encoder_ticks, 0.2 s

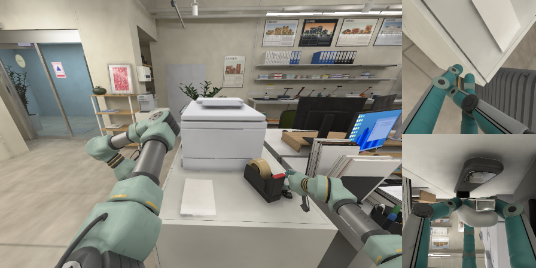R joints 77 -9 -69 36 -128 43 109, 761 168 49, 61 55 -58, -36 84 41, 25, tips 0 -21 146, 18 10 146, -17 10 145. L joints 114 39 95 101 26 134 124, 231 576 82, 45 -41 -79, 48 -63 61, 26, tips 0 -34 130, 13 -13 155, -10 -5 154. Torso joints 298. Camera 90 72 511, 63 68 -37, 73 -68 0
2919,1944,1268,2460,589,2543,3289,25,0,-21,146,18,10,146,-17,10,145,3347,2488,3124,3196,2346,3569,3460,26,0,-34,130,13,-13,155,-10,-5,154,298

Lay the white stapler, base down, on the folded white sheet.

2931,1962,1261,2499,577,2566,3313,10,0,-13,142,8,5,141,-8,4,141,3347,2488,3123,3197,2346,3569,3460,27,0,-33,130,13,-13,155,-16,-8,155,298
